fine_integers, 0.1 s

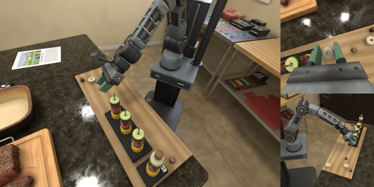R 596 -170 134, 57 -43 -70, -60 -80 0, 36. Base. Camera 908 151 552, -62 -27 -74, -45 89 5
59645,-17018,13449,25522,-8436,10770,3603,0,0,0

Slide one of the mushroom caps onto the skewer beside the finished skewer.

58842,-11668,15694,25843,-7935,10819,3370,1,0,2
